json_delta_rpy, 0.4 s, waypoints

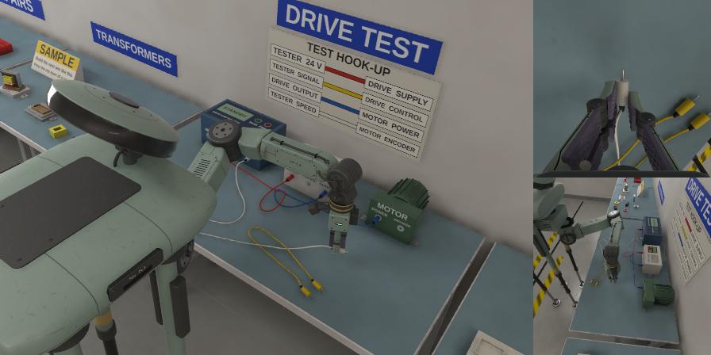R 584 -293 64, 2 -5 -100, -92 -38 0, 12. Base. Camera -371 -671 1053, 67 44 -60, 58 -81 5

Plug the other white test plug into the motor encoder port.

{"arm": {"position": {"x": 57.1, "y": -51.1, "z": 42.7}, "rotation": {"roll": 0.1, "pitch": 0.0, "yaw": 31.0}, "grip": 0.00}, "base": {"forward": 0.2, "left": 0.0, "turn_left": 0.0}}
